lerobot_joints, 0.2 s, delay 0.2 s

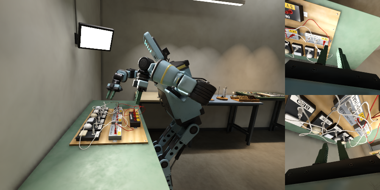R joints 121 25 -96 99 83 -47 18, 557 37 169, 32 56 -76, -87 50 0, 27. L joints 149 89 -98 128 -81 101 -139, 367 419 244, 20 1 -98, -3 100 0, 27. Torso joints 417. Base. Camera 443 1168 443, -13 -97 -21, -99 13 5
{"right_j1.pos": 121.3, "right_j2.pos": 24.9, "right_j3.pos": -95.6, "right_j4.pos": 98.7, "right_j5.pos": 82.8, "right_j6.pos": -47.1, "right_j7.pos": 18.4, "right_grip.pos": 25, "left_j1.pos": 149.4, "left_j2.pos": 89.2, "left_j3.pos": -97.8, "left_j4.pos": 127.5, "left_j5.pos": -81.2, "left_j6.pos": 101.2, "left_j7.pos": -139.4, "left_grip.pos": 24, "t1.pos": 417.2, "forward.pos": 0.0, "left.pos": 0.0, "turn_left.pos": 0.0}

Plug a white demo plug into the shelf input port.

{"right_j1.pos": 127.3, "right_j2.pos": 44.6, "right_j3.pos": -92.2, "right_j4.pos": 113.7, "right_j5.pos": 93.0, "right_j6.pos": -53.7, "right_j7.pos": 10.8, "right_grip.pos": 25, "left_j1.pos": 149.4, "left_j2.pos": 89.2, "left_j3.pos": -97.8, "left_j4.pos": 127.5, "left_j5.pos": -81.2, "left_j6.pos": 101.3, "left_j7.pos": -139.4, "left_grip.pos": 24, "t1.pos": 417.1, "forward.pos": 0.1, "left.pos": -0.2, "turn_left.pos": 0.0}
